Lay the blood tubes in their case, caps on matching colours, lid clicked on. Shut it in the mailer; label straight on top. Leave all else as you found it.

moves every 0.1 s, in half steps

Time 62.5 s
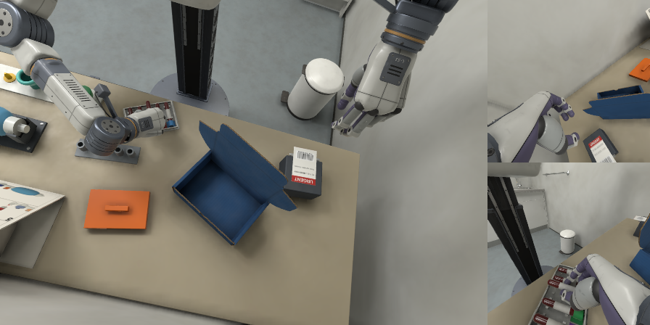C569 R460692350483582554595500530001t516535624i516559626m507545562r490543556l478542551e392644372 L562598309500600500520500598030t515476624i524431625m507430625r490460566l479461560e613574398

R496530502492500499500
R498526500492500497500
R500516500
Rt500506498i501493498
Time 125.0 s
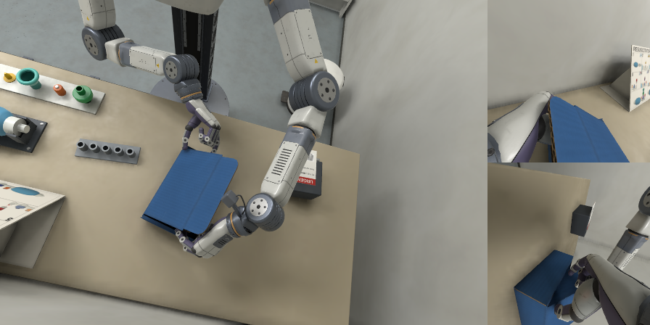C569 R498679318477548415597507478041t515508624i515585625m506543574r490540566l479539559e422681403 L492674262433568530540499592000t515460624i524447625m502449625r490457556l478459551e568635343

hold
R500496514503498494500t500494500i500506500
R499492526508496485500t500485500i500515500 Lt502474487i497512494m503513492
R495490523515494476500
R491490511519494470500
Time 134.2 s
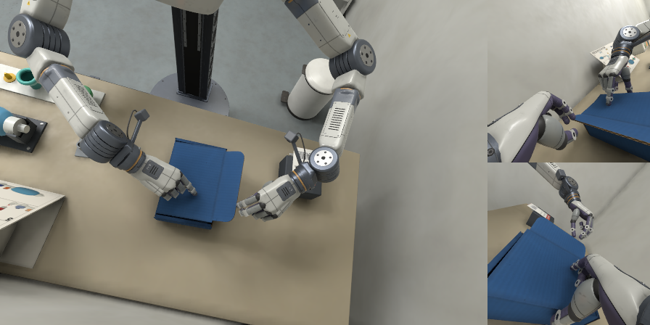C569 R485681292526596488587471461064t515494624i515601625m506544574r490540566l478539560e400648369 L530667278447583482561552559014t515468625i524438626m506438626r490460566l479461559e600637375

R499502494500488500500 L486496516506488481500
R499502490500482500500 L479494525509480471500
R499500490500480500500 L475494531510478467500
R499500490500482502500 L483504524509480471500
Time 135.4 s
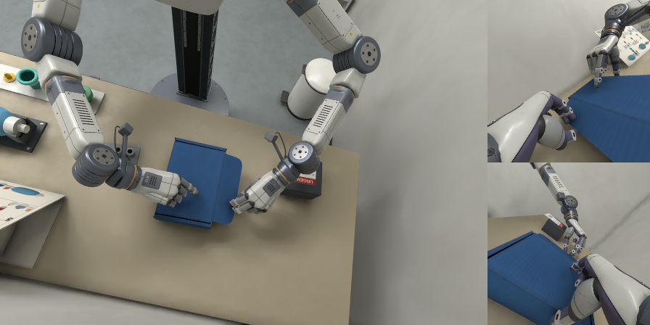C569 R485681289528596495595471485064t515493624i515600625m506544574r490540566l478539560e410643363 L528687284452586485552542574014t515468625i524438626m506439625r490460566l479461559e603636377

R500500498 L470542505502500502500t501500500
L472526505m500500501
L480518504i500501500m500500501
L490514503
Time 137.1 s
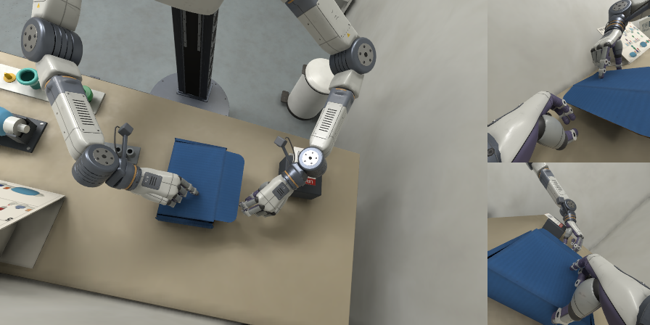C569 R485681288529596495595471485061t515497625i515600625m506544574r490540566l478539560e411643363 L535689283452587486552541575014t515468625i524438626m506439625r490460566l479461559e602639379

hold
Rt500498500
Rt501497500
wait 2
R502502498500496502500 L500482504500498500500
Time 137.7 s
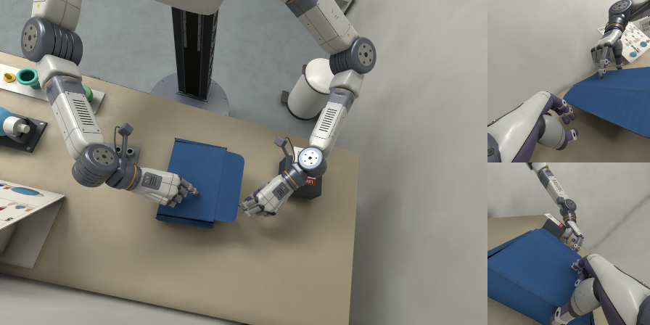C569 R485681288529596495595471485063t516494625i515600625m506544574r490540566l478539560e411643363 L535689283452587486552541575014t515468625i524438626m506439625r490460566l479461559e602639379

R504502498500494500500 L499468508500496502500
R504498498499496494500t499500500 L493468507498496500500
R498496500498498486500 L483486506
R492492501497500476500 L478494502
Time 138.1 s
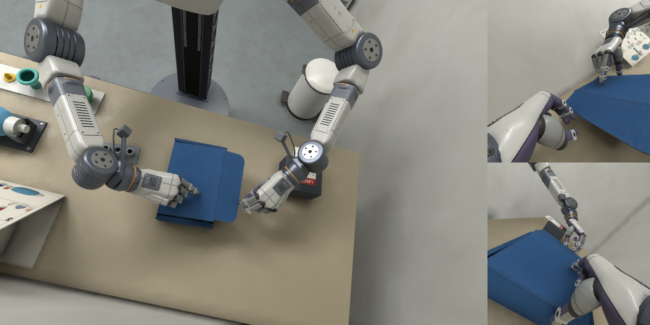C569 R486681288532595495594467487063t515493625i515600625m506544574r490540566l478539560e412643363 L534684284452586484551542575014t515468625i524439626m506439625r490460566l479461559e604635380

R488488501496500468500 L478494502
R486488502494500462500t500501500 L474490505
R486488502494500462500 L471490507e501486490
R488490501494500466500t501506501 L466488506i501497501
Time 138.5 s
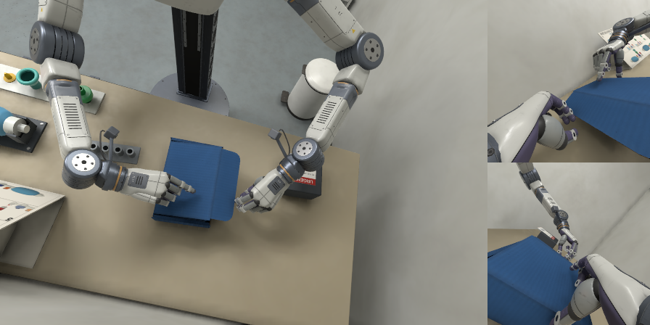C569 R484678288552585493584447489070t515487623i515600625m506544574r490540566l478539560e410650367 L530682284452586484550542576012t515468625i523442625m506439625r490460566l479461559e604634379

R492492503497500470500t501508502 L464488506i501495501
R494494503497500474500t501511502 L462488506i502494501
R494496503497500476500t500512503e505510507 L460488506i502493502
R496496502498498478500t500514503 L462488506i502492502
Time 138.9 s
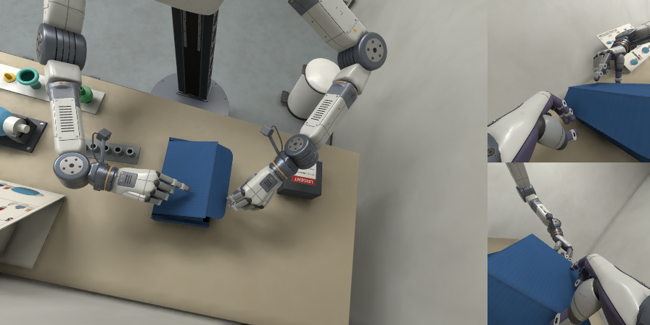C569 R481677288566574491574433490069t515487622i515600625m506544574r490540566l478539560e410653369 L524680285452586484550542576012t515468625i523442624m506439625r490460566l479461559e604632376

R498496502496498480500t501514503 L464488506i502492502
R502496502498500486500t501514503 L470496505
R504496502499500490500t501514503 L476498505i502494502
Li501495501
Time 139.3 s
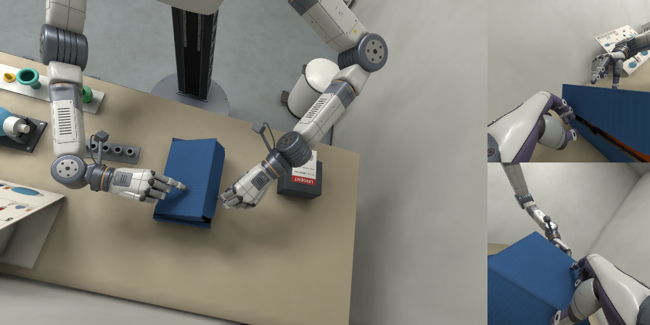C569 R481676288573568490567426491064t515493624i515600625m506544574r490540566l478539560e411654370 L518678286452586484550542576015t515468625i524437626m506439625r490460566l479461559e603630374

Rt500511502
L496502500i501497500
Li501498501
Rt501507502
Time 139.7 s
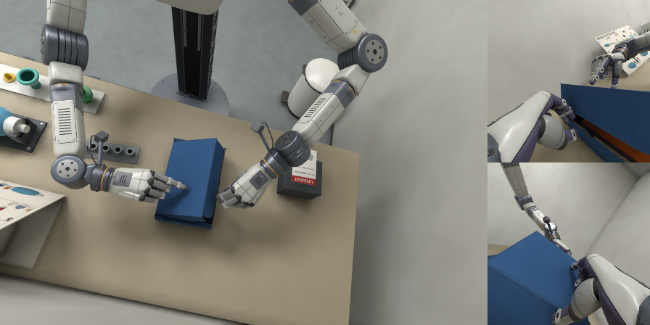C569 R481676289574567490566426491061t515496625i515600625m506544574r490540566l478539560e411654370 L518678286452586484550542576015t515468625i524437626m506439625r490460566l479461559e603630374

hold
Rt501506501 Li500499500
hold
Rt501505501 Li500499500
Li500499500
Rt501504501
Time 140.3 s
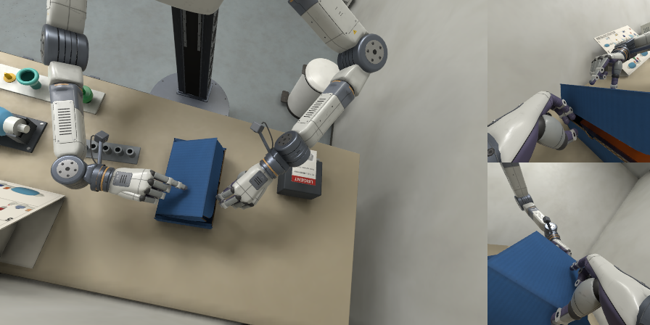C569 R481676289574567490566426491062t515495625i515600625m506544574r490540566l478539560e411654370 L518678286452586484550542575015t515468625i524438626m506439625r490460566l479461559e603630374

L502502500i500499500
R504500500500500502500t501504501 L522498498
R506500499500500504500t501503501 L546490495
L557476491500500496500i501500500
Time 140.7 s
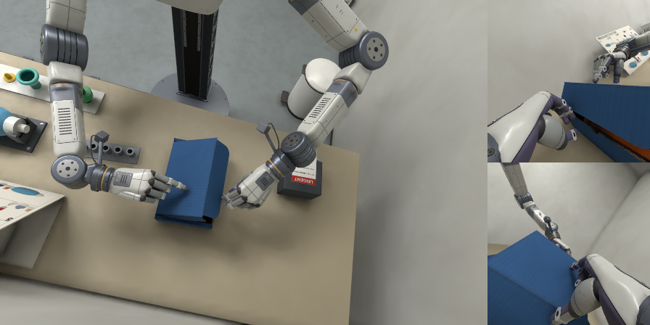C569 R481676288572568490568427491062t515495625i515600625m506544574r490540566l478539560e411654370 L523677285452586484551542575015t515468625i524437625m506439625r490460566l479461559e604630376

Rt500502500 L553464492499500492500
L534444494498500484500i500501500
Rt500500499 L518434496498500478500
L506436499496500478500
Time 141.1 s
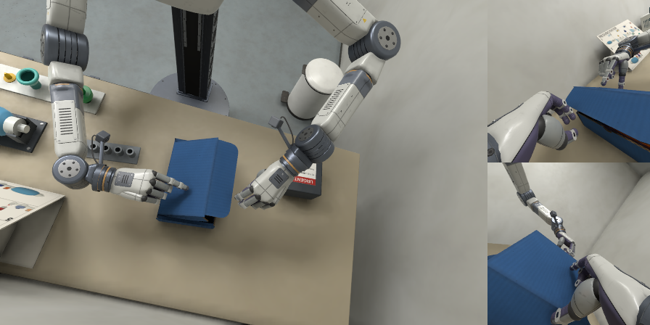C569 R482676288572568490568427491061t516496625i515600625m506544574r490540566l478539560e411654370 L529666284462591483555537575014t515468625i524438625m506439625r490460566l479461559e607623377

Rt500499500 L504454500498498482500
Rt500497500 L504476500
hold
hold
hold
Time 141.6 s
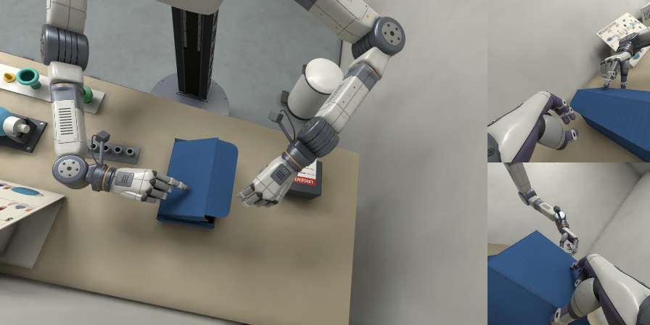C569 R482676288572568490568427491063t515494625i515600625m506544574r490540566l478539560e411654370 L530662284468593482556534575014t515468625i524438625m506439625r490460566l479461559e608620377

R504502500500498504500 L478492504499500492500
R508504499501496508500 L463486508496500484500
R506502497501496508500 L457490509496498482500
L466504506496498486500
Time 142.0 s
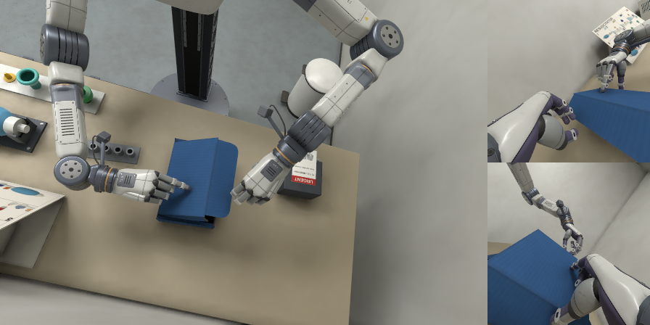C569 R483677288570571492570429492064t516493625i515600625m506544574r490540566l478539560e412652369 L525660285475595481559531575014t515468625i524438625m506439625r490460566l479461559e606620374

R502500500500500502500 L478514502
R504502500500500504500 L490518501
L496520500e498500496
L494520503
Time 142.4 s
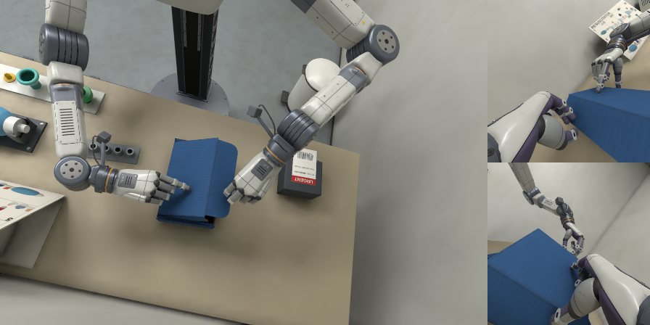C569 R483677288568572492572431492064t516493625i515600625m506544574r490540566l478539560e412652368 L522663286478595480559530575014t515468625i524438625m506439625r490460566l479461559e605622372

L494518501
L492518501
R500500500500500502500 L492516501
R502500500 L490516501
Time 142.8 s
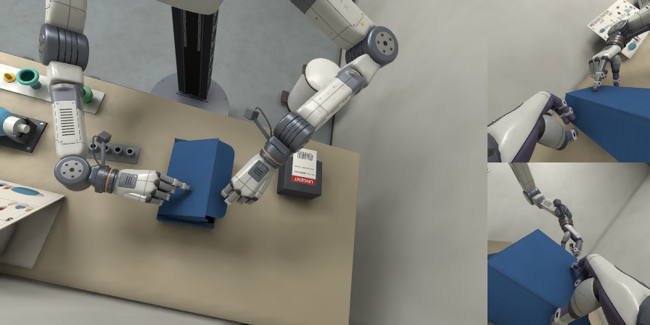C569 R483677288568573492572431492064t516493625i515600625m506544574r490540566l478539560e412652368 L521666286478595480559530575014t515468625i524439625m506439625r490460566l479461559e604623372

L490516501
R500500500500500502500 L490516501
R500500500 L488516503
R502502500500500502500t499500500 L486516504
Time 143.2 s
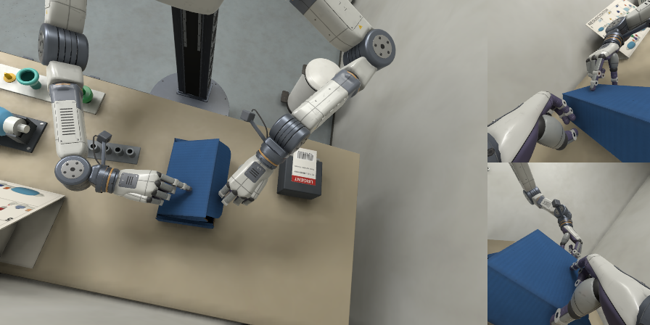C569 R483677288567574492573433492064t516493625i515600625m506544574r490540566l478539560e412652368 L519669286478595480559530575013t515468625i523440625m506439625r490460566l479461559e603625371

R502502500500500502500 L486514502
R502502500500500504500 L486512502
R502500500t500502500 L488512501i501497501
R502500500500500502500 L486512502i501496501
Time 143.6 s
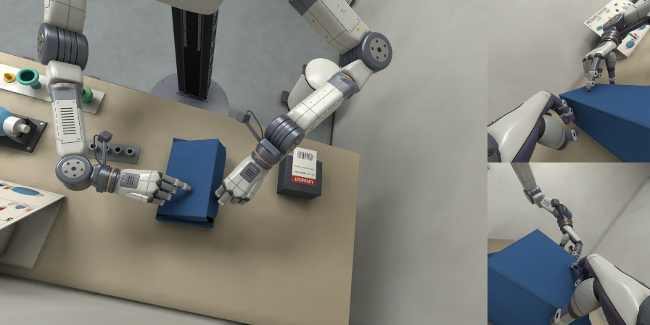C569 R483677288565575492575434491065t515492624i515600625m506544574r490540566l478539560e411651368 L517672286478595480559529575013t515468625i523441625m506439625r490460566l479461559e602626370

Rt500503500 L490508501
Li501495501
Rt500505501
R502500500500500500500
Rt500506502 Li501495502
Rt500507502
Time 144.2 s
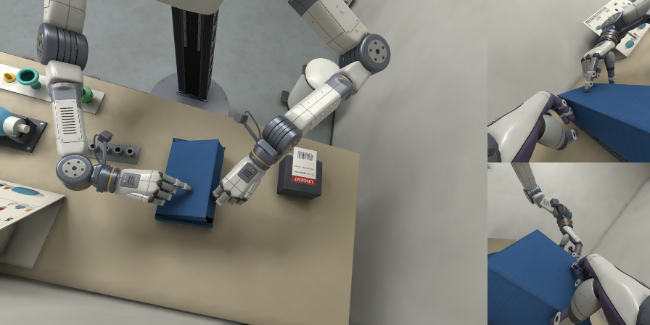C569 R483677288565576492575435491067t515490623i515600625m506544574r490540566l478539560e411651368 L516673286478595480559529575013t515468625i523440625m506439625r490460566l479461559e602627370

hold
Rt500508502 Li502494501
hold
R500502500500500504500 L494502501
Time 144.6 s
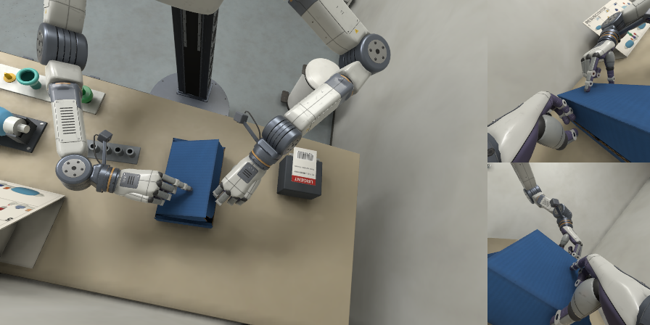C569 R483677288565576492576435491066t515491624i515600625m506544574r490540566l478539560e411651368 L516673286478595480559529575014t515468625i524439625m506439625r490460566l479461559e602627370

R496502500501502510500t500508502 L488502501500502498500
R496504500502502514500t500508501 L488508501500502500500
R500504500502500514500t500507501 L494514501501502506500
R506506499502500514500 L500520500504500514500
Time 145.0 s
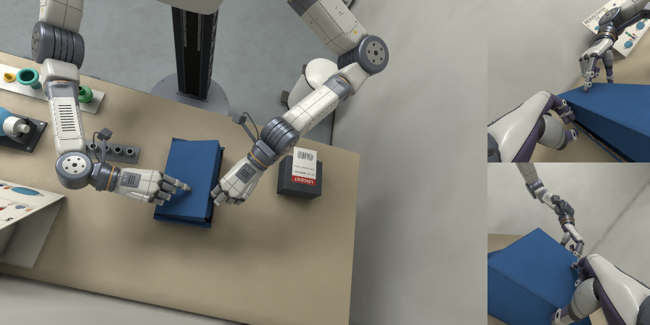C569 R482678288558581493581442490062t515496625i515602625m506544574r490540566l478539560e409650368 L515674286476595480559530575014t515468625i524439625m506439625r490460566l479461559e601628369

R510506499502500514500t500504501 L504522500504500516500
R510506499504500514500i500497501 L504524500502500518500
R508506499504500514500t500503501 L502524500502502516500i501495502
R508508499502500516500 L502524500502502518500
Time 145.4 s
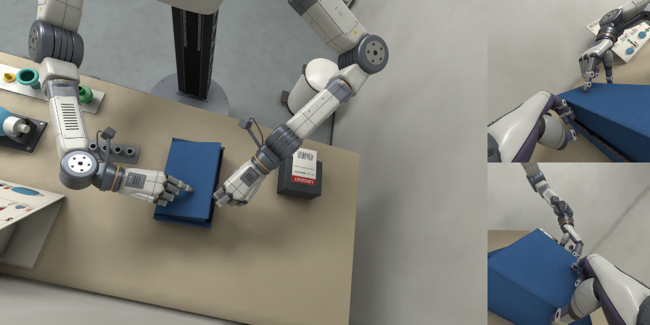C569 R483679288550586494586449489062t515495625i515601625m506544574r490540566l478539560e410648366 L516679286466592482556535575014t515468625i524438626m506439625r490460566l479461559e602629371

R508508499502500516500i499498500 L502522500502500518500
R506508499502500514500t500503500i499498500 L502516498502500514500
L500508498i501497500
Rt500502500
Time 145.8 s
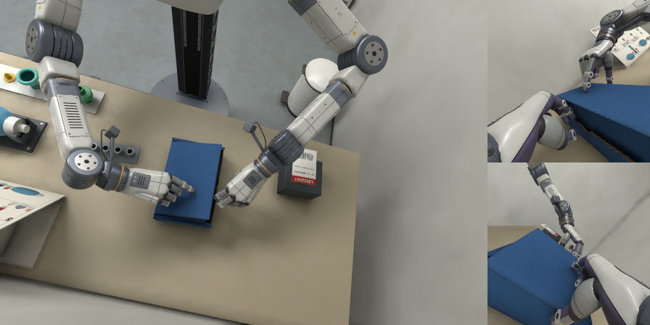C569 R484679288544590494589456489063t515495624i515601625m506544574r490540566l478539560e410646365 L516682286459590483553538576014t515468625i524438626m506439625r490460566l479461559e602630372

hold
R502504500i500497501
Rt500502501
Rt500501501
R500500500500500500500 L500500500500500500500
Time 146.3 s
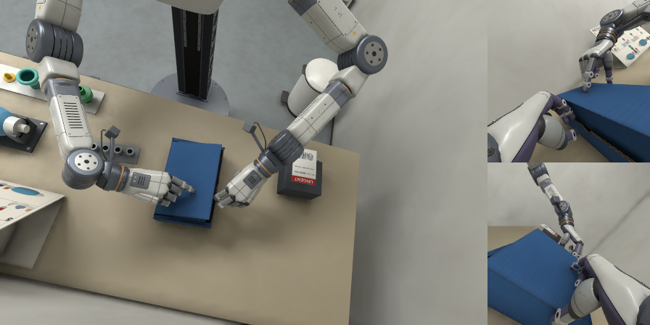C569 R484679288544590494589455489063t515494625i515600625m506544574r490540566l478539560e410646365 L516682286459590483553538576014t515468625i524438626m506439625r490460566l479461559e602630372

Li501497501
Rt500502500
Li501498500
hold
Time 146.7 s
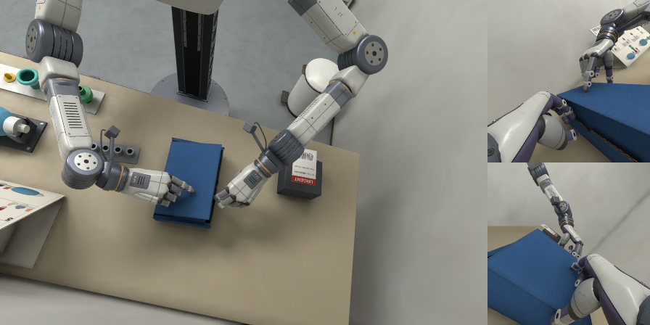C569 R483679288544589494589455489063t515493624i515599626m506544574r490540566l478539560e410647365 L517682286459590483553538576015t515468625i524438626m506439625r490460566l479461559e602630372

Ri500499500 Li500499500
R502504500 L496498498
R504506498 L494496499
hold
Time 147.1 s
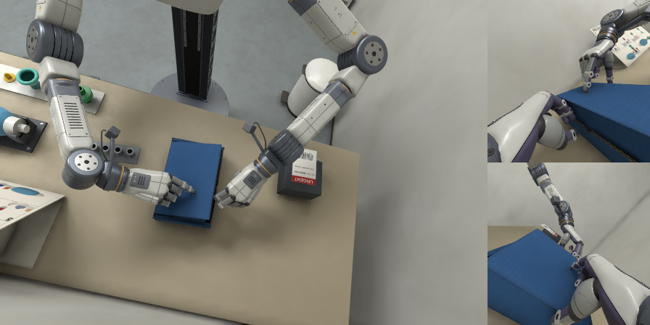C569 R484679288544589494589455489064t515493624i515600625m506544574r490540566l478539560e410647365 L516682286459590483553538576014t515468625i523439625m506439625r490460566l479461559e602630372

R502504500502500502500i500499501 L496496498500500502500i501498501
hold
Li502497501
R502506500i501500500
R502506500500500504500i501500500 L504492500t500505500i502491501m500495500
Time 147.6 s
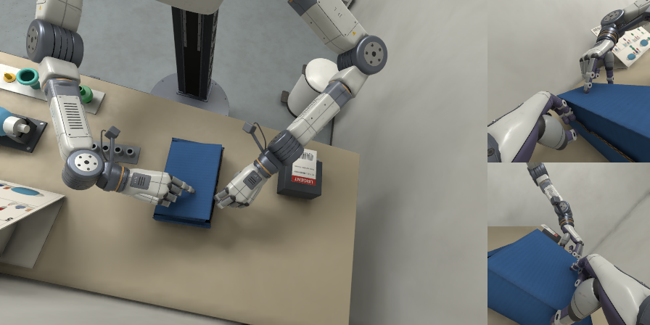C569 R484679288544590495589455489064t515493624i515600626m506544574r490540566l478539560e410646365 L516682286459590483552538576013t515468625i523440625m506439625r490460566l479461559e602630372

R504510500501502512500i500501500 L526482495i502489501
R504512500502502522500t500503501 L547470493i501489501
R508514499503500528500i500499500 L551466490i500495500
R510512499505500530500 L540470493i499502499
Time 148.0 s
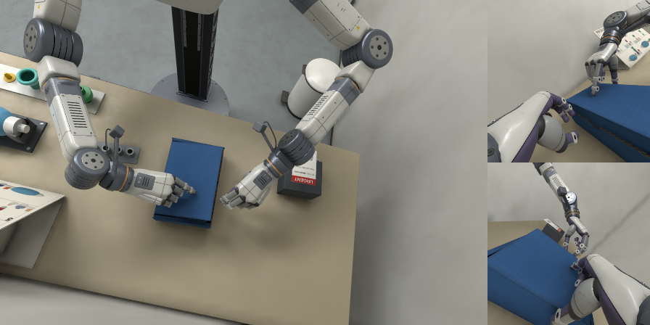C569 R484681288534594495593466488063t515495625i515601625m506544574r490540566l478539560e411644363 L523677285458589483552539576026t515473624i525429626m506434626r490460566l479461559e605627375

R512514499506500532500t500499500 L520484496i499504499
R508514499505500530500e518464480 Li499504500
R506510497502500520500e510472485
Ri500499501 Li500501500
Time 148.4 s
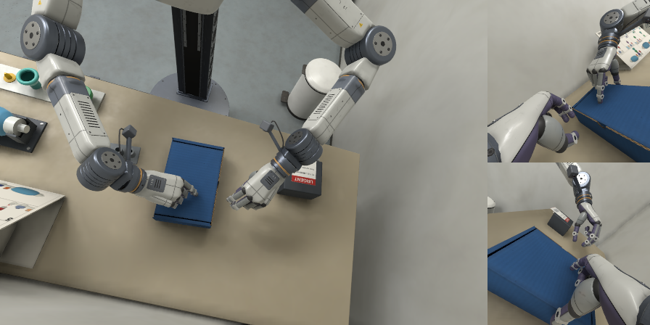C569 R485683288517599498598483487063t515494625i515600625m506544574r490540566l478539560e414638360 L525675285458589483552539576024t515473624i524433626m506434626r490460566l479461559e606626376

R500504500
hold
hold
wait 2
L502502498
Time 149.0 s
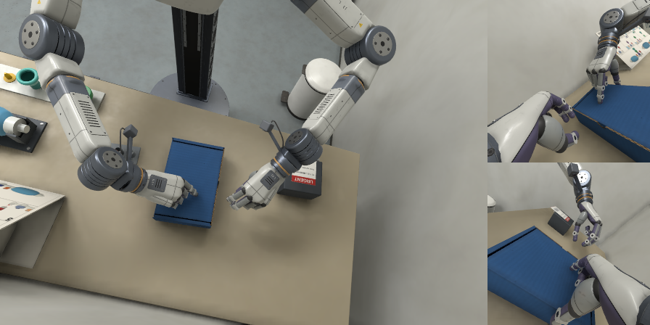C569 R485683288516599498598484487063t515494625i515600626m506544574r490540566l478539560e414638360 L525675285458589483552539576024t515473624i524434625m506434626r490460566l479461559e606626376

hold
hold
hold
R498490500t500497499i500502499 L502478500
R492472501t500504499i500496500 L502452500
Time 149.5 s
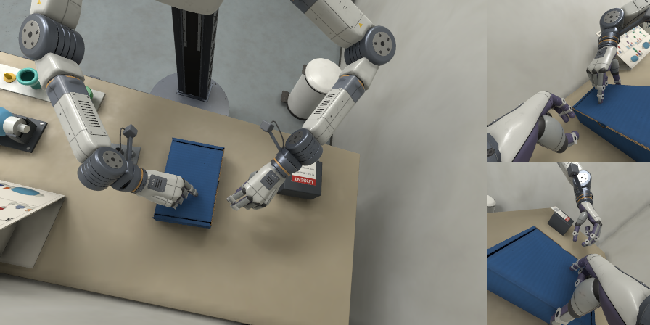C569 R485683288516599498598484487064t515493625i515600625m506544574r490540566l478539560e414637360 L526674285458589483552538576024t515473624i524434625m506434626r490460566l479461559e606625376

R486448500500504502500t500511500i500488500 L502430498
R478434502498508504500t500512500i500487500 L498426500
R474438501495518509500t500512500i500489500 L498438500
R470454501493526513500t500511500i500489500 L500458500
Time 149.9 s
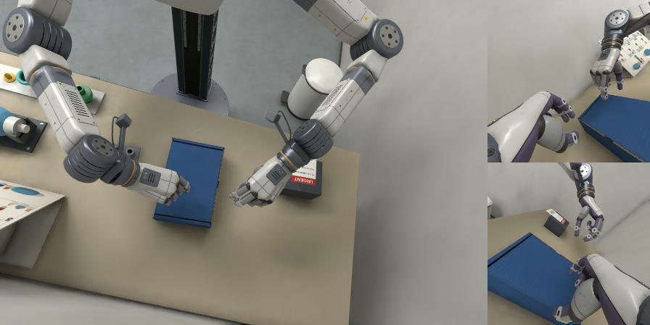C569 R481672288513599496597486482044t515506625i515586625m506544574r490540566l478539560e407634359 L526661285458589483552539576024t515473624i524434625m506434626r490460566l479461559e607621376

R468466502494532515500t500512500i500488500 L500480500
R470472501494532515500t500511500i500488500 L500494500
R470474501492532515500t500509500i500488500
R472474501492532515500t500509500i500488500
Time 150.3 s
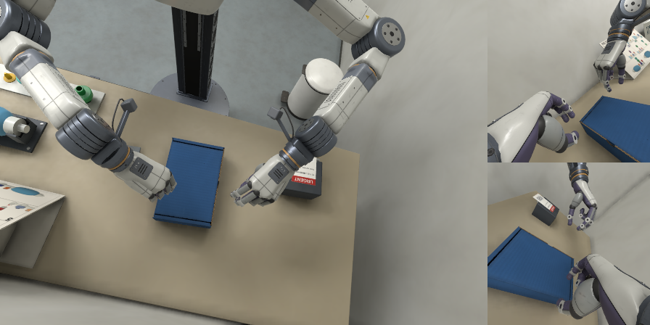C569 R474666288501599489592495462023t515519625i515572626m506544574r490540566l478539560e397631361 L526658285458589483552539576024t515473624i524434625m506434626r490460566l479461559e607620376

R474474499493530513500t500509500i500494500
R478480500495526513500t500511500i500494500e480474500
R486488500497516508500t500504499i501493499
Rt501511497i502484496m500500497r500501498l501501498
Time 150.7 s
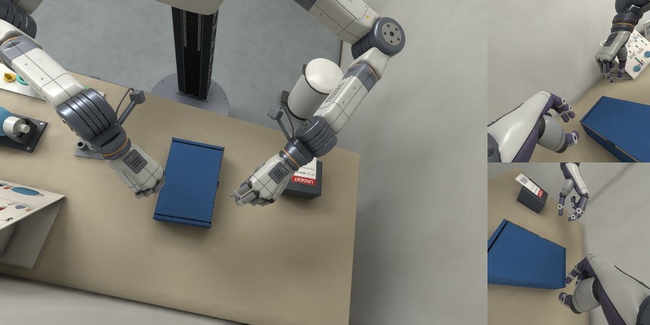C569 R470662288491599485584500446008t515530625i515562626m506544574r490540566l478539560e393626361 L526658285458589483552539576024t515473624i524434625m506434626r490460566l479461559e607620376

Rt500502499i500497499m500499500r500501500l501500500
Rt501508498i501495498m500500499r500500499l500500499
Rt499497501i499505501m500500501r500500501l500500501
Rt500502500i500498500m500500499r500500499l500500499
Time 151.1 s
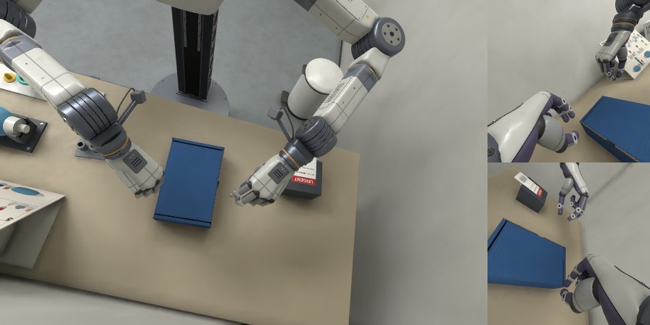C569 R470662288491599486584500446000t516535623i516556624m506544573r490540565l479539559e393626361 L526658285458589483552539576024t515473624i524434625m506434626r490460566l479461559e607620376

Rt499495502i499507502m500500501r500500501l500500501
Rt500498501 L498498500
hold
hold
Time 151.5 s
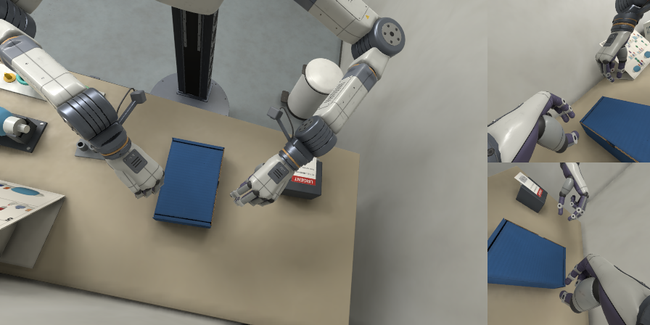C569 R470662288491599486584500446005t515532624i516561625m506544574r490540566l478539560e393626361 L525658285458589483552539576024t515473624i524434625m506434626r490460566l479461559e607620376

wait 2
L504502500498498500500
L514508498496496498500e507490509
L528516497494490499500e509480511
L544520495492486499500e514472519
